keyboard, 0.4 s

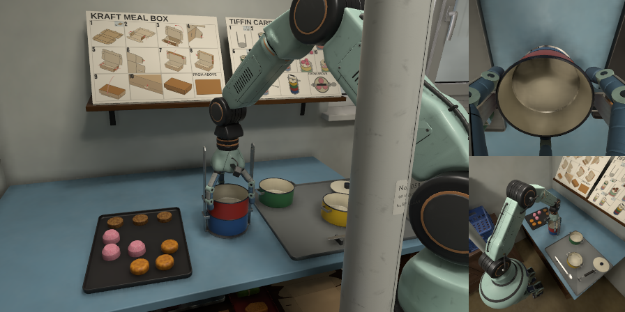R -7 445 810, 2 100 -1, -98 2 21, 119, tips 0 -71 147, 58 31 147, -59 31 147. Base. Camera 545, 1 37 93, 100 -3 0

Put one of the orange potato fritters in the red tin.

> z13 thumb 0 -2 0 index 3 4 0 middle -4 4 0
